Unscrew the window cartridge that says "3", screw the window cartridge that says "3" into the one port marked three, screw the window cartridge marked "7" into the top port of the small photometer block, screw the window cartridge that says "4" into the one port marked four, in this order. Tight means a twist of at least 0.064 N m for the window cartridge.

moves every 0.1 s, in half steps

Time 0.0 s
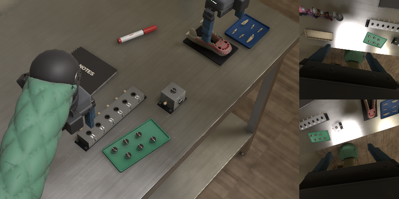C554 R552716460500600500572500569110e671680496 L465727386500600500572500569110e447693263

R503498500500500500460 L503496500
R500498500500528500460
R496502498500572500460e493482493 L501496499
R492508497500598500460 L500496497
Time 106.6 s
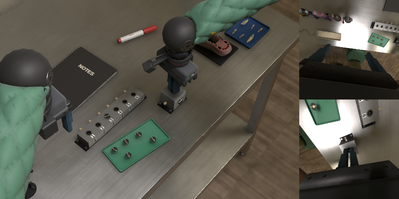C554 R527776459500600500435500576007e641680495 L455717376500600500572500569110e449695255

R503478500500500500500
R504478499
R504486499
hold
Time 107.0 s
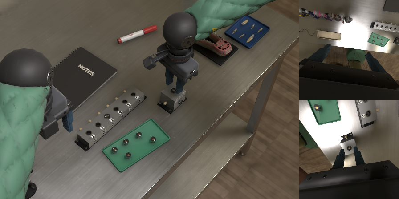C554 R527773459500600500435500576028e642679494 L455716376500600500573500569110e449695255

hold
hold
R501498499
R503498497500494500500
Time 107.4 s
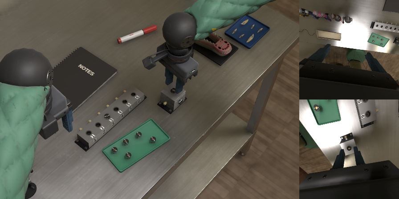C554 R527773459500600500435500576028e642679494 L455716376500600500572500569110e449695255

R500498494501456499500
R496498493504418499500
R491500487506400497500e467526506
R484502480506396497500e462522503
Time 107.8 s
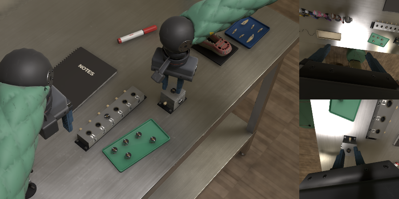C554 R525773456501600503403500523028e640682496 L455716376500600500572500569110e449695255

R475502471506396500500e458524501
R470502465506400503500e458526501
R466504458506396503500e450528500
R461504452506396503500e446528498
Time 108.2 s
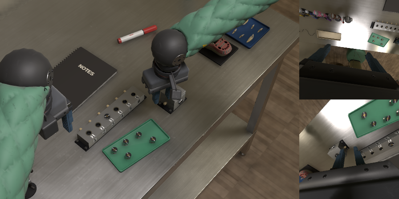C554 R517774448496600507415500448028e632686496 L455716376500600500572500569110e449694255

R456506448504400504500e445532497
R454508445504398507500e445536497
R452508446503400509500e449540498
R452506443501396507500e446544498
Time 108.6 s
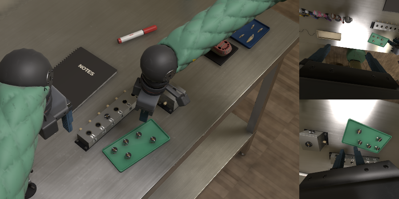C554 R506776436488599503477500403028e621692495 L455716376500600500572500569110e449694255

R456508448500398506500e450550500
R458506449498398507500e453552500
R460506455497398508500e456558500
R465506459496398507500e455560499
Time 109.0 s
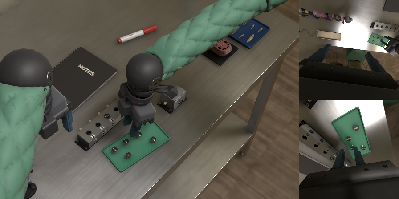C554 R496778426486599490553499415028e612701495 L455716376500600500572500569110e449694255

R470508462497398506500
R474504469496404504500
R480504472494404503500
R482504475494402503500
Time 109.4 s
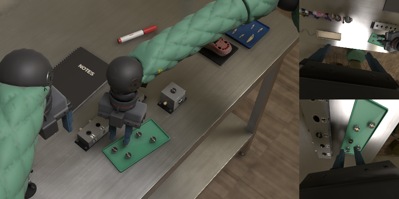C554 R490780419495598479596499474028e603713494 L455717376500600500572500569110e449694255

R485504481493400501500e445550480
R488504484493400501500e444542476
R493504490494422500500
R497502494497454500500
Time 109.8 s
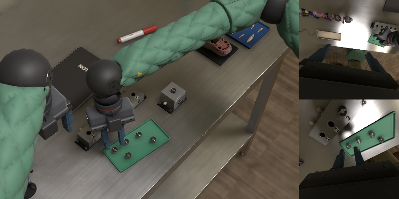C554 R487781416509597476594500534028e593721490 L455717376500600500573500569110e449694255

R500502497499478501500
R503498500500492500500
hold
hold
R503498500
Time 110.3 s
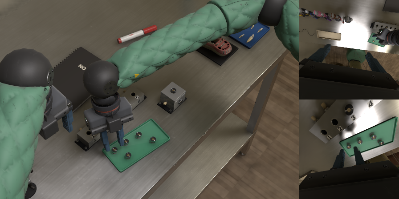C554 R487782416512597477590500543028e592722489 L455716376500600500572500569110e449694255

hold
hold
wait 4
R504504502
R504512502
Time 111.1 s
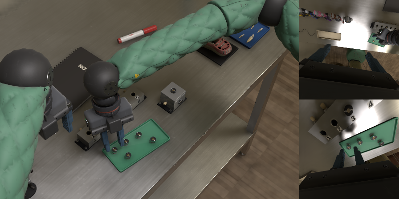C554 R487782416512597477590500543028e592722489 L455716376500600500572500569110e449694255

R503516500
R503516500
R504512499
R504506499
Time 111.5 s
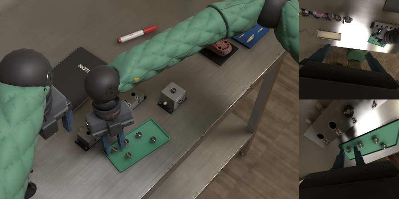C554 R487786416512597477590500543028e592724490 L455717376500600500572500569110e449694255

R503502500
hold
R503498500500500500472
hold
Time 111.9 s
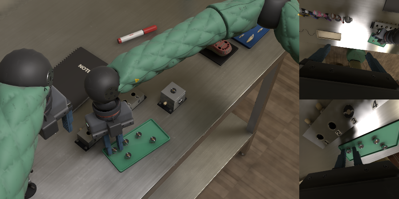C554 R487787416512597477590500543021e592725490 L455716376500600500572500569110e449694255

hold
hold
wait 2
R501486501
R501472507
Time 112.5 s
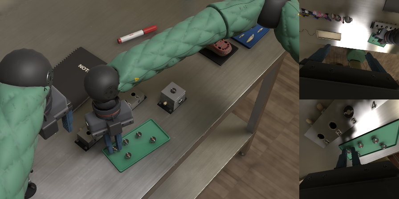C554 R487785417512597477590500543015e592725490 L455717376500600500572500569110e449694255

R502460526
R501452548
R499454572e520484509
R499464586
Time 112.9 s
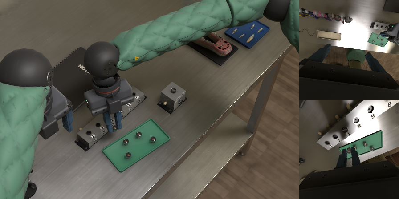C554 R487776429511597476590500543015e596720492 L455716376500600500572500569110e449694255

R499478586
R499488581
R499496566
R501500551501500501500
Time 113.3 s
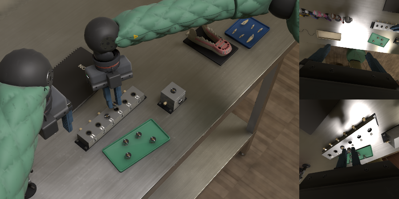C554 R486774445512596476590500543015e601720494 L455717376500600500572500569110e449694255

R500504530
R502506517
R501504507
hold
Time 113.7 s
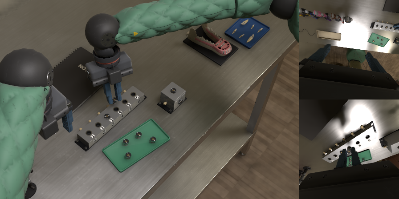C554 R486776449511597477590500543015e602721495 L455716376500600500572500569110e449694255

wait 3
R503496500
hold
hold
R506504495
R509510489
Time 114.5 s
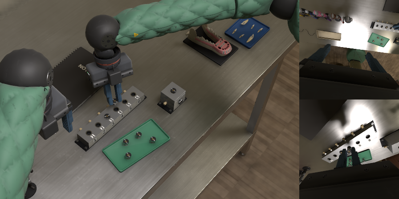C554 R486777448511597477590500543015e602722495 L455716376500600500572500569110e449694255

R509512489
R506512492
R504512496
R504510499e490506495
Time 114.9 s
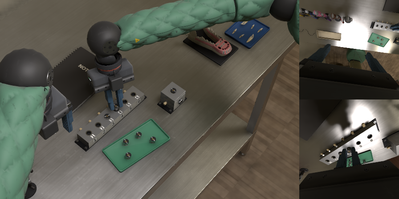C554 R487780447511597477590500543015e603723495 L455716376500600500572500569110e449694255

R504506499
R503502500
hold
hold
hold
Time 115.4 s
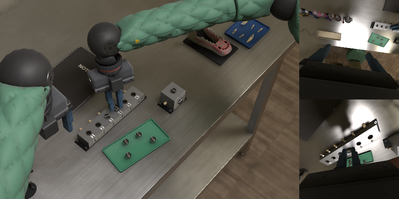C554 R487781446511597477590500543015e603723495 L455716376500600500572500569110e449695255

R503500500500512500500
R503498500500526500500
R504498499500540500500
R506498500500552500500
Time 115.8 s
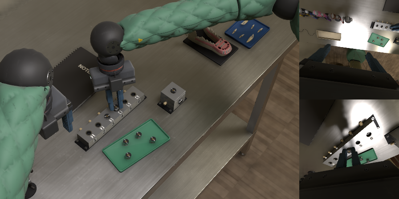C554 R487781446506597475597500526015e605723496 L455717376500600500573500569110e449695255

R506498500500560500500
R506498500501564499500
R504498499500560497500e513492505
R504498499499554499500
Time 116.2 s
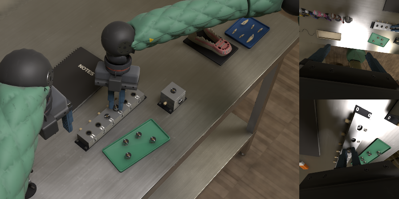C554 R487781446495597475598500481015e611721499 L455716376500600500572500569110e449695255

R504498499499546499500
R504498499499532499513
R504498499500516500500
hold
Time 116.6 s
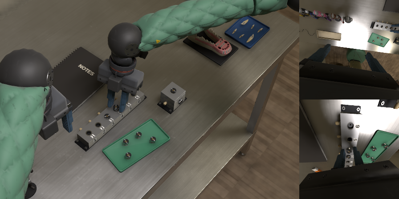C554 R487781446488597477590500457028e614719499 L455717376500600500572500569110e449694255

hold
R503496500501500499500
R503496500506498497500
R501496499510492496500
